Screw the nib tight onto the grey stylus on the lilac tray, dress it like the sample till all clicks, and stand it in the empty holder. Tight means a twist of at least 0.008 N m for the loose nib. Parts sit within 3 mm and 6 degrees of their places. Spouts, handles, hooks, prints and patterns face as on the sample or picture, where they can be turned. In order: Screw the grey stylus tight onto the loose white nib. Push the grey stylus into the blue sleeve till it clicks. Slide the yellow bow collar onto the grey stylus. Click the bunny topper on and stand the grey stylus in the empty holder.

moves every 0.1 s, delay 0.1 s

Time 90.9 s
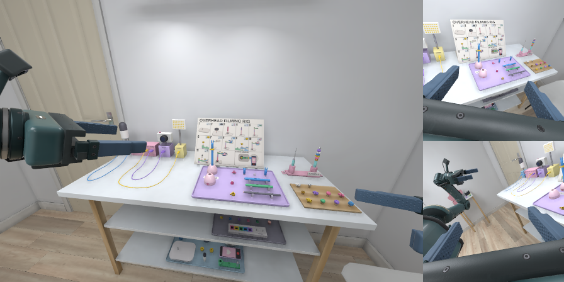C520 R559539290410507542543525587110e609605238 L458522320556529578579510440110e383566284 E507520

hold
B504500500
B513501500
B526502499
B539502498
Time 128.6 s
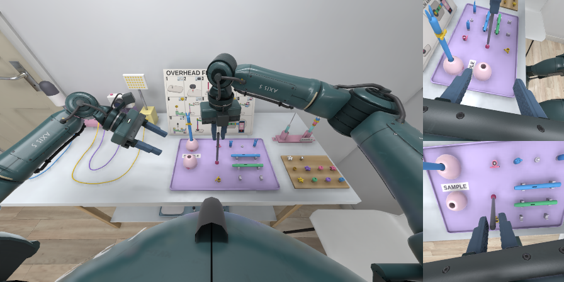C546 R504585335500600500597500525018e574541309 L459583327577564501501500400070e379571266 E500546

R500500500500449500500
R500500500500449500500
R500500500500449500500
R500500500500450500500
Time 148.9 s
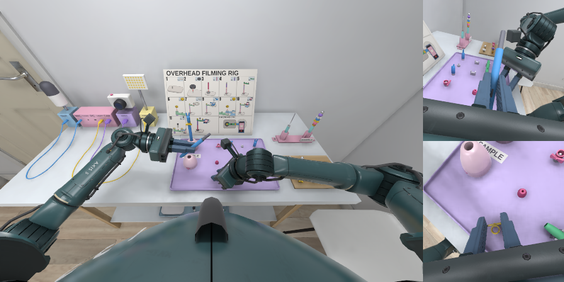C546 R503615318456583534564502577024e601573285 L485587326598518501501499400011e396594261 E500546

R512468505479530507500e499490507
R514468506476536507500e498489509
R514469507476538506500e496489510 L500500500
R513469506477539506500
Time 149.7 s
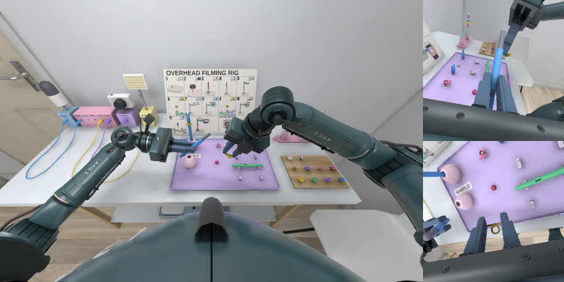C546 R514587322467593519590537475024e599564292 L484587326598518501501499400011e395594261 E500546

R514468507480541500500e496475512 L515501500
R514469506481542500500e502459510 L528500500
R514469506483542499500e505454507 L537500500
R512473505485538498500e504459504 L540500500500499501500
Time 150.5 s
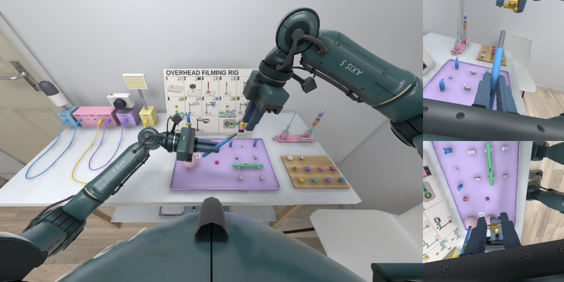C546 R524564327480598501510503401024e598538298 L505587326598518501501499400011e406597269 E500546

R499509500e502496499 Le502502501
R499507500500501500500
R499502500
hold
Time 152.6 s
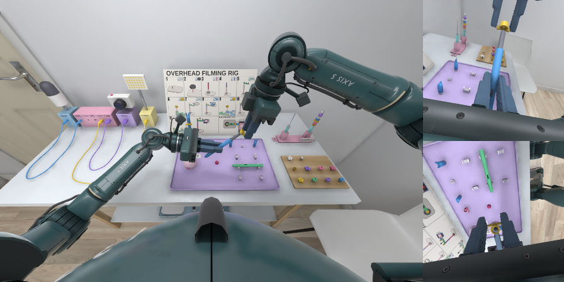C546 R525573328483599501501501400024e600539297 L507587326598518501501499400011e407597270 E500546

R490510500
R490511500
R491510500
R492508500
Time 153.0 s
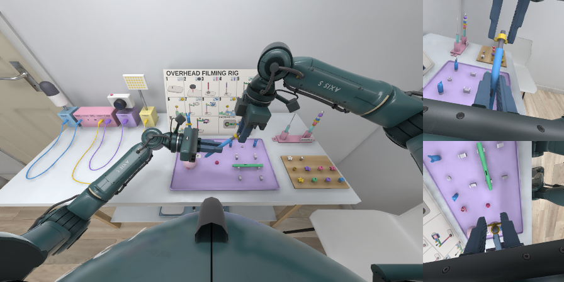C546 R521577328484599500501501400024e597541299 L507587326598518501502499400011e408597270 E500546

R495504500
R498502500500500500512
hold
hold
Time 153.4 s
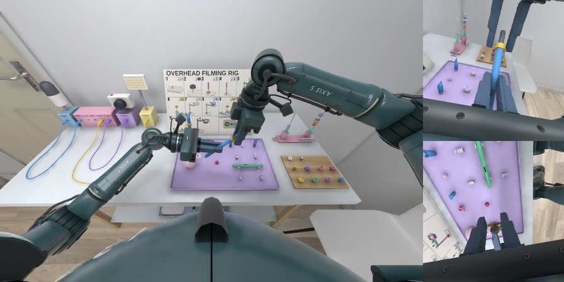C546 R518580327484599500501501400024e595542300 L507587326598518501501499400011e408597270 E500546

hold
hold
hold
R501495500
R502489500
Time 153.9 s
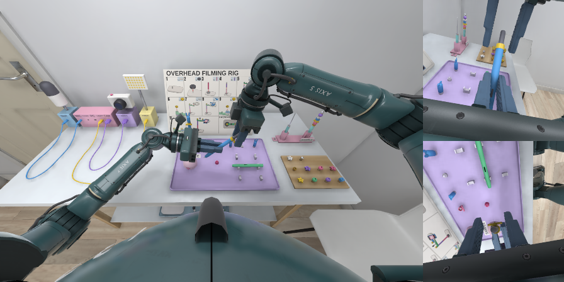C546 R518580327484599500501500400036e595542300 L507587326598518501501499400011e408597270 E500546

R503481500500499500500
R505477501501496500494
R508484504502487499500
R509494508504477499500
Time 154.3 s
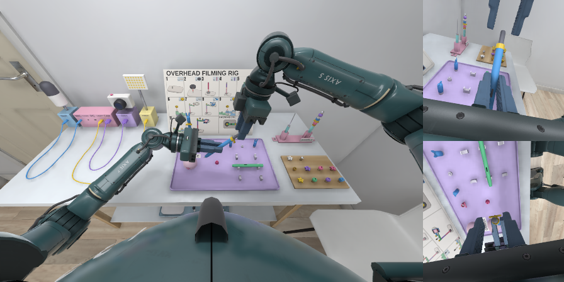C546 R520571328484599501506502400030e596538300 L507587326598518501501499400011e408597270 E500546

R512506512505466498500
R514514515506457497500
R515518517507452497500
R515519517507451497500
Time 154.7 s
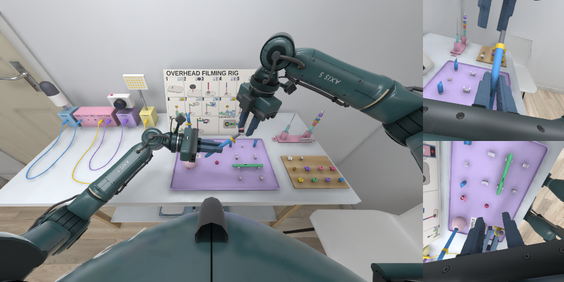C546 R525575333487599500557508418030e597539299 L507587326598518501501499400011e408597270 E500546

R515519517506451497500
R515518517506449497500
R515518517505449497500
R515518517505450497500
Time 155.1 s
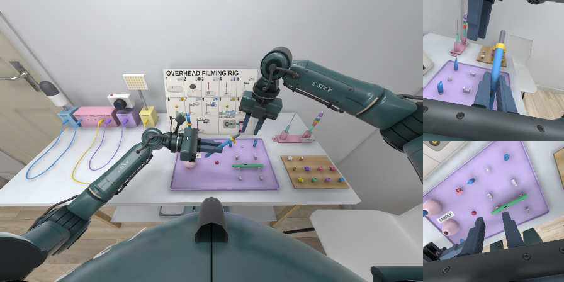C546 R532583341491600500597509479030e597543298 L507587326598518501501499400011e408597270 E500546

R515518517505450498500
R515518517504449498500
R515518517503449497500
R514518517503449497500
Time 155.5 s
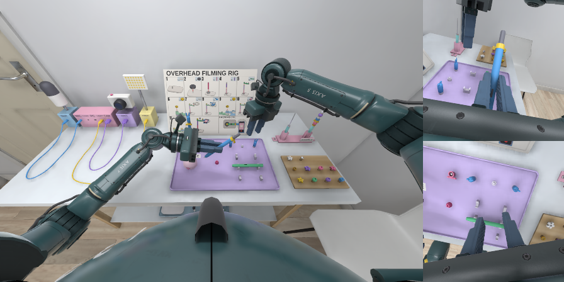C546 R539591348494600500586505551030e597545298 L507587326598518501501499400011e407597270 E500546

R515518517503449497500
R515518517502451497500
R513521515501456497500
R510522512501464498500
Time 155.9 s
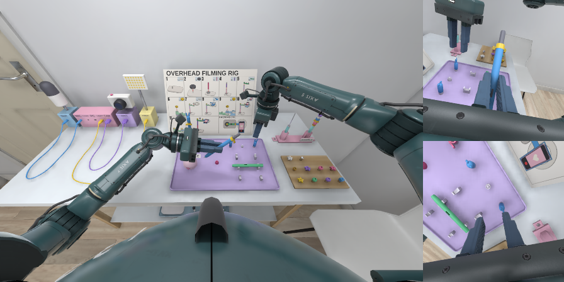C546 R545599355499600500530501595030e596547299 L507587326598518501501499400011e407597270 E500546

R506518507501478499500
R503513503500491500500
R500507501500498500500
hold
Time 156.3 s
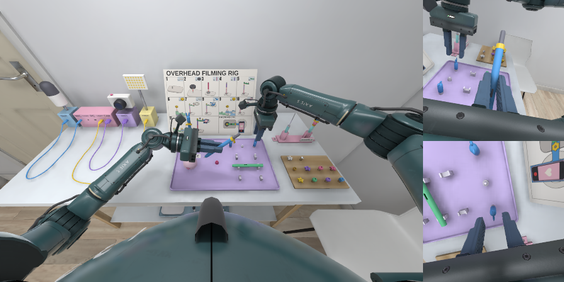C546 R548606358500600500502500600030e595549299 L507587326598518501501499400011e408597270 E500546

hold
hold
hold
R501503499500499500500
R501507499
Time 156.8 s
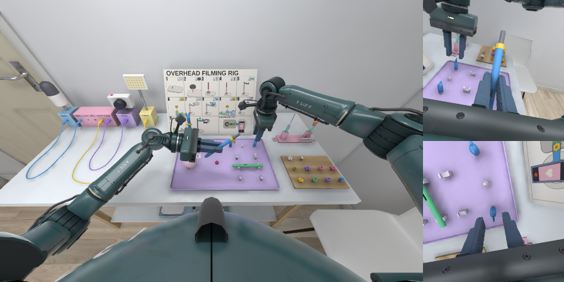C546 R547606358500600500502500600030e594549299 L507587326598518501501499400011e408597270 E500546

R502513499500498500500
R502517499500497500497
R502519499
R501517500500499500497
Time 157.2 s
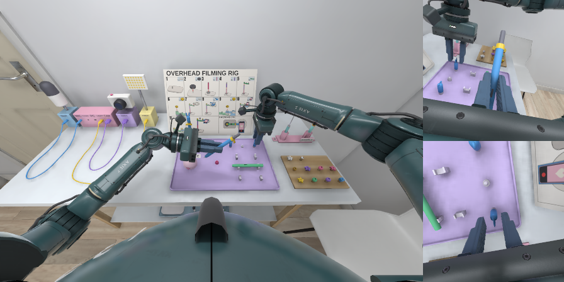C546 R548612357500600500499500600027e595551299 L507587326598518501501499400011e408597270 E500546

R500513500
R500509500500500500497
hold
R500501500500500500497
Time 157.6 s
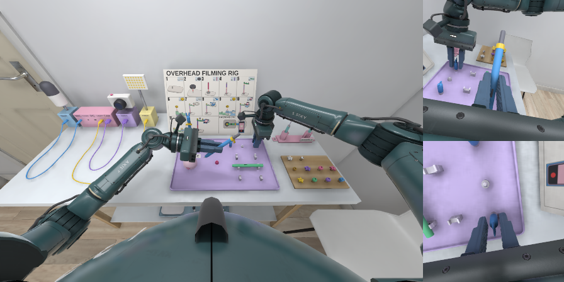C546 R548617357500600500499500600021e594554298 L507587326598518501501499400011e408597270 E500546

hold
R500500500500500500497
hold
R500500500500500500497
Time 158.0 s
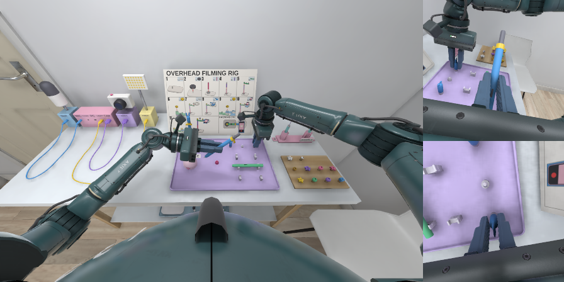C546 R548617357500600500499500600015e594554298 L507587326598518501501499400011e408597270 E500546

hold
R500500500500500500497
hold
hold
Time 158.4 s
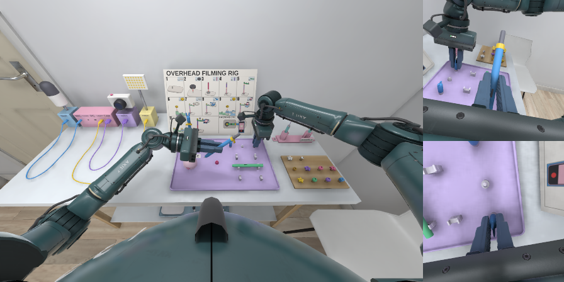C546 R548617357500600500499500600010e594554298 L507587326598518501501499400011e408597270 E500546

hold
R500495500
R500489500
R499480499500498501500
R498473496500495502500
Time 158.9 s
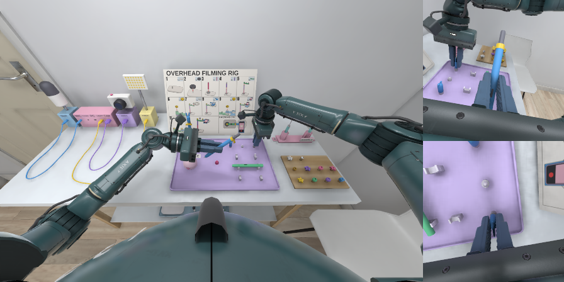C546 R548615357500600500499500600010e594553298 L507587326598518501501499400011e408597269 E500546

R495469491501487506500
R491469485502478511500
R487467480504470515500 L500500500
R485465477506465518500
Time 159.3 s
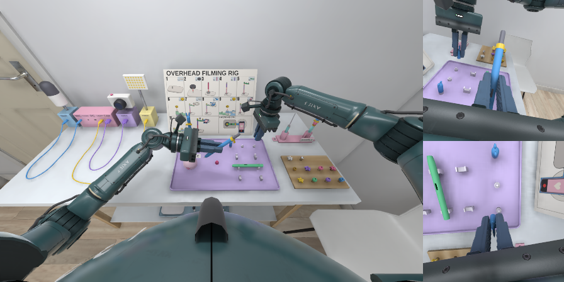C546 R546603354491600501479498598010e600549296 L507587326598518501501499400011e408597269 E500546

R484463475508463519500e523493482
R485463475510464519500e521494482
R484462475514465519500e518500482
R484463475516466519500e516504482
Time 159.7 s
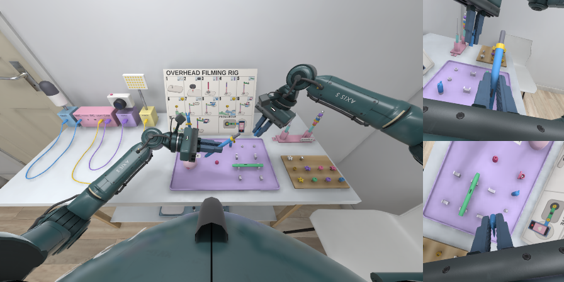C546 R539587343464593500436475573010e609546288 L507587326598518501501499400011e407597270 E500546

R485464476518468518500e515501483
R486467478518471517500e512502485
R487471481517476515500
R487480484515482512500
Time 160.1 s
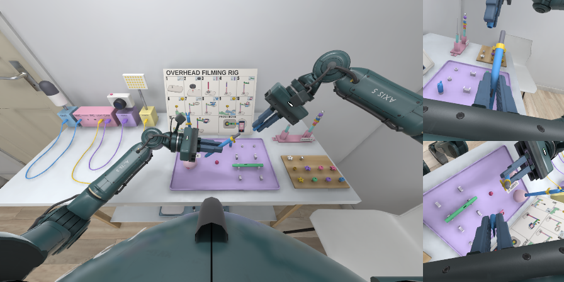C546 R533571333440580500423442527010e616547281 L507587326598518501501499400011e407597270 E500546

R484493489510488508500
R482504493506492505500
R485508497503496503500
R490507499
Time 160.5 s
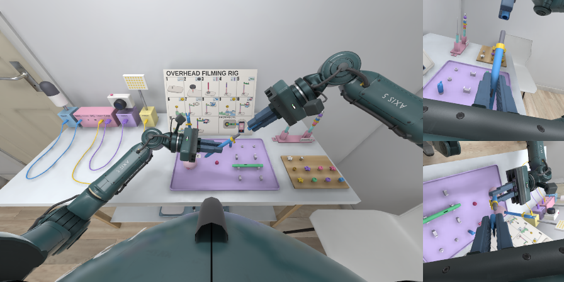C546 R526567328430571499429430501010e617550279 L507587326598518501501499400011e407597270 E500546

R495505500
hold
hold
hold
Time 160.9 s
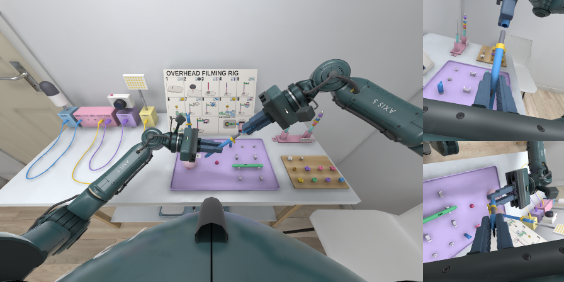C546 R523569328429571499429429499010e616552280 L507587326598518501501499400011e408597269 E500546

R499501500499500499500
R498502501499500498500
R496503501
R496504500
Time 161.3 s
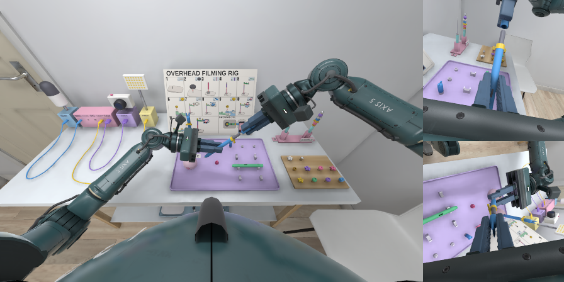C546 R523570328430572499428430500011e615552281 L507587326598518501501499400011e408597270 E500546

R496504499
R497503500
R498502500
R499501500499500500500
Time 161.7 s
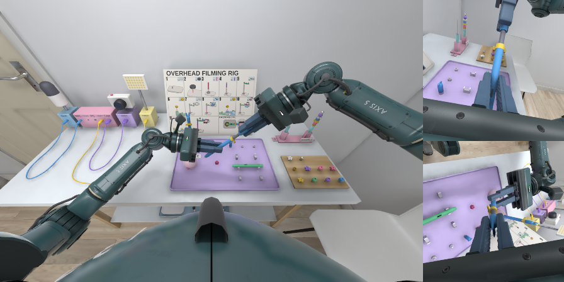C546 R521571328431572499428431500012e614552281 L507587326598518501501499400011e408597270 E500546

R500500500
hold
R500500500500500500494
R498502500500500500494
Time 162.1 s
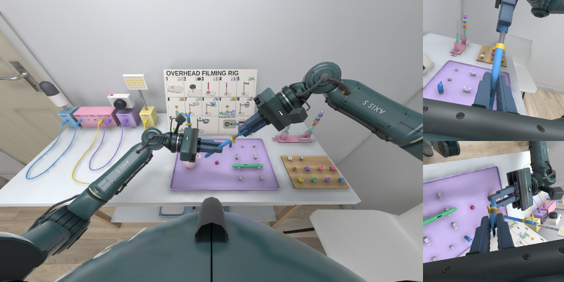C546 R521572328431572498428431501012e614552282 L507587326598518501501499400011e408597269 E500546

R495504500500500500494
R493507500
R492508500
R492509500
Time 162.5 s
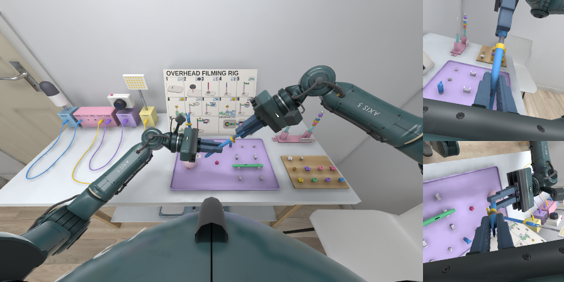C546 R519574328431572498428431501011e613553283 L507587326598518501501499400011e407597269 E500546

R491509499
R491509500
R490510499
R489511499
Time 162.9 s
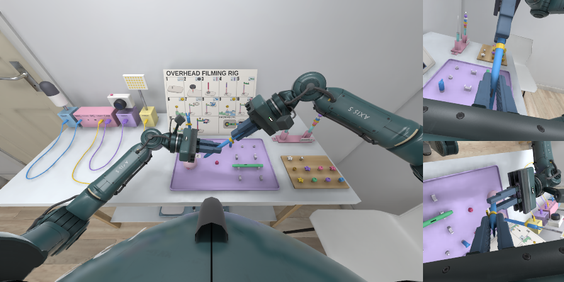C546 R516577328431572498428431501011e612555284 L506588327598519502502499400011e407597269 E500546

R489512498
R489512498
R489512498 L508492498501501498500
R488512497
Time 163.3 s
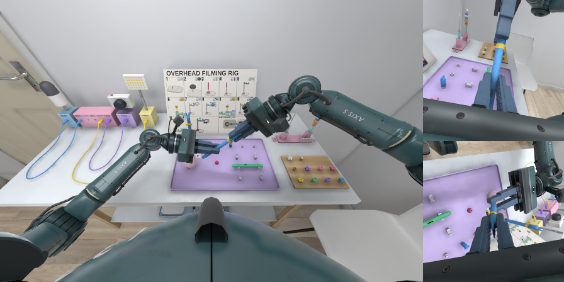C546 R515578329431572499428431501012e611556284 L505589327598520502502499400011e406597269 E500546

R489511497
hold
R491510497
L511490498
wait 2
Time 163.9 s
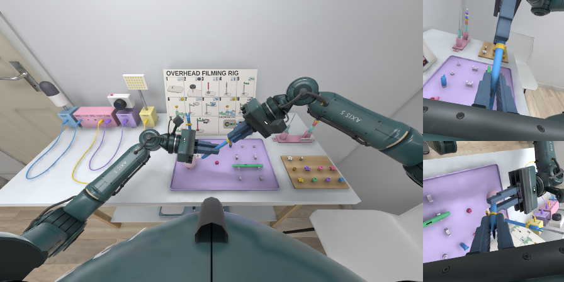C546 R514579329431572499428431501011e610556285 L504590327598521502502499400011e406597269 E500546

R493507496
R496504496
R500500497
R503497498
R504496498
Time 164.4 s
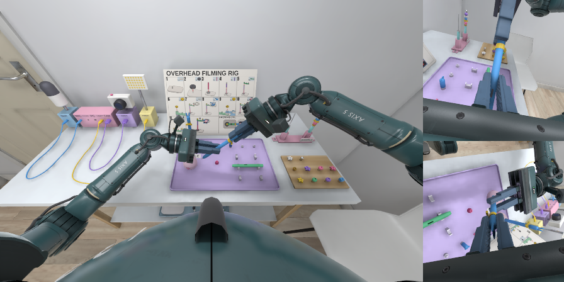C546 R515578328431572499428431501011e611556284 L505589327598520501502499400011e407597269 E500546

R503496498500499500500 L504496499500501499519
R502498499
hold
L500500501501500499500
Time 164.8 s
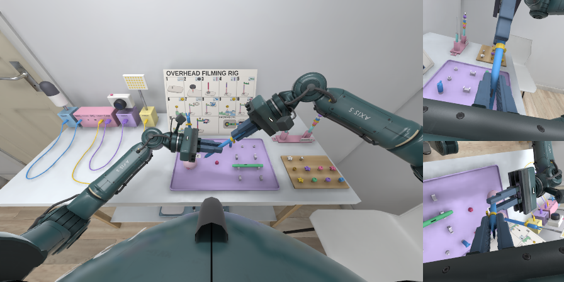C546 R516576328431572499428431500011e612555284 L507587326598519501501499400011e407597270 E500546

hold
hold
hold
hold
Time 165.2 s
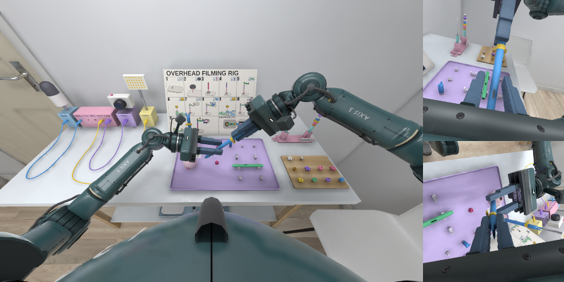C546 R516576328431572498428431500011e612555284 L507587327598518501501500400030e408597270 E500546

L499500499
L496499499
R500499500 L490498500
R498498500500500499500 L481497500500500501500
R495497501500501497500 L473497500500500502540
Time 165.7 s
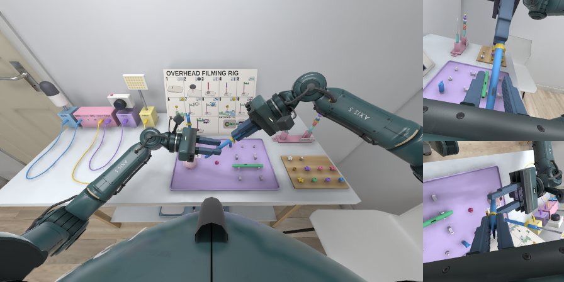C546 R516576328431572498428431500011e612555284 L505587326598518501501500400030e406597269 E500546

R491494499500504494500 L464497501500500507500
R487491497500507491500 L457497501500500512500
R483490493499513489500 L450497502500500517500
R478489491498519487500 L446499502499501520500
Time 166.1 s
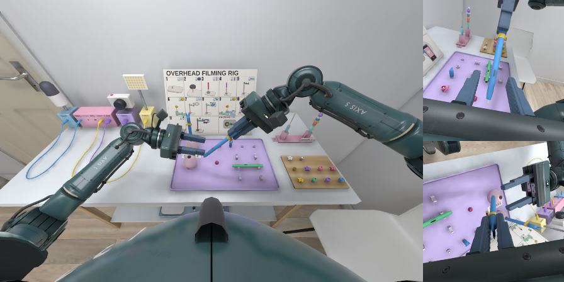C546 R513574327437578502422437504011e609552288 L490586326596528501501500400049e396591267 E500546

R474489491497525486500e470471528 L448499502499501520500
R471490493495530485500 L453499502500500517500
R468492497493534485500 L462499502500500514500
R466493501491536486500 L470499501500500512500
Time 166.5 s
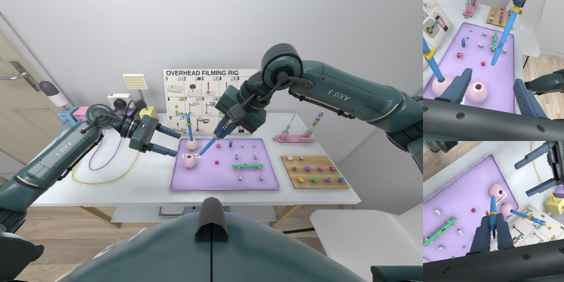C546 R502569324458589516418455535011e596540300 L468585327585553501501500400070e384578266 E500546

R467496505489538488500 L480500501500500508500
R469499509488539489500 L488500501500500505500
R472501513488538492500
R476503515488537494500
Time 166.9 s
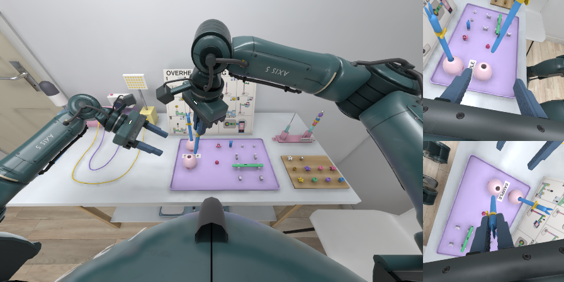C546 R488567326487598517444479580011e568529309 L459585328577564501501500400070e380572266 E500546

R482505516489534496500
R487506515491531498500
R491505512494527500500 L500500500
R494505508496523500500
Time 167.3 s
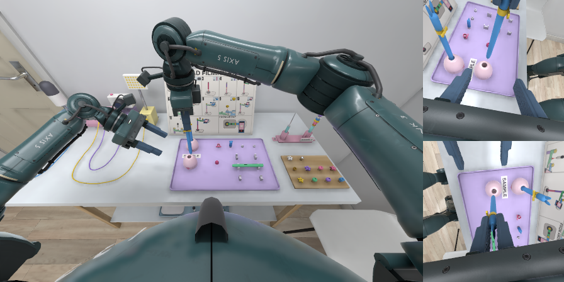C546 R480569332500600503491497600011e551527310 L459585328577564501501500400070e380572266 E500546

R496503504498516500500
R497502502500510501500
R499501501500505501500
hold
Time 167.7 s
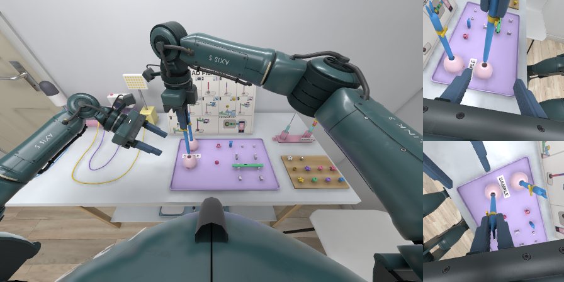C546 R477570334500600500517500599011e547528310 L459585328577564501501500400070e380572266 E500546

hold
hold
R499504499501500499500
R499509498
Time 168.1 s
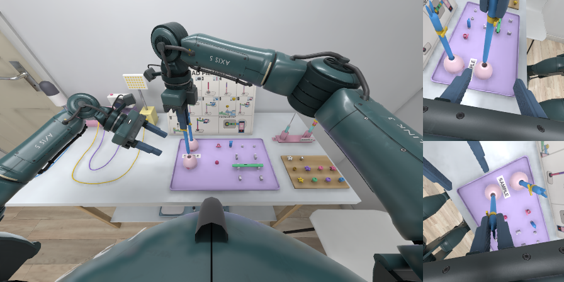C546 R477571335500600499519501598011e547528310 L459585328577564501501500400070e380572266 E500546

R499515498500499499500
R500518500
R500519500
R500517500
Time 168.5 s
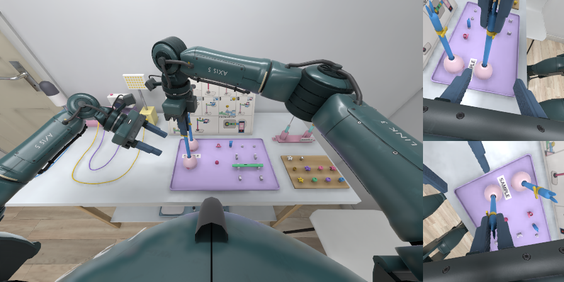C546 R477578334501600500518500598011e547531310 L459585328577564501501500400070e380572266 E500546

R500514500
R500510500
R500506500
R500503500500500500519
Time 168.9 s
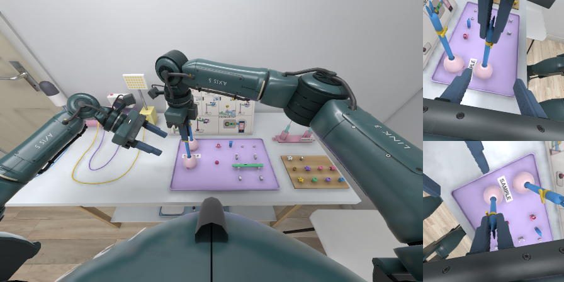C546 R477583334501600500518500598011e547534310 L459585328577564501501500400070e380572266 E500546

hold
hold
hold
hold
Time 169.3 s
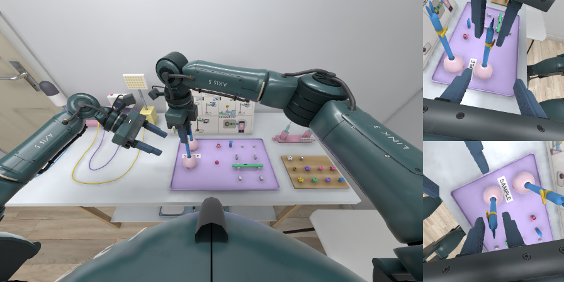C546 R477583334501600500518500598030e548535310 L459585328577564501501500400070e380572266 E500546

hold
R500495500
R500488500
R500479500
R500472500500500500530
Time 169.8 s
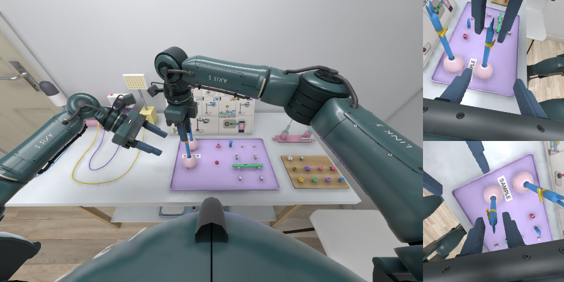C546 R477580334501600500518500598030e547533310 L459585328577564501501500400070e380572266 E500546

R504471498500500501500
R509476496500500504500
R519484493500500507500
R528491490500500511500
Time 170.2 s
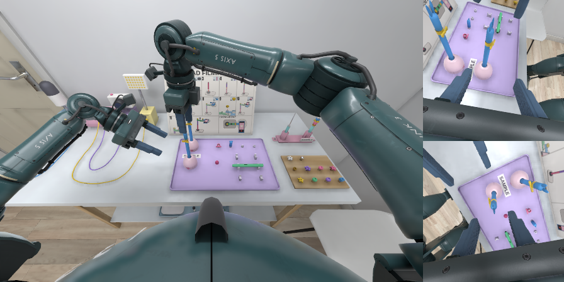C546 R480569333497600500518501598052e550528310 L459585328577564501501500400070e380572266 E500546

R535495487500500514500
R538496485500500515500
R534496486499500514500
R527497489499500511500
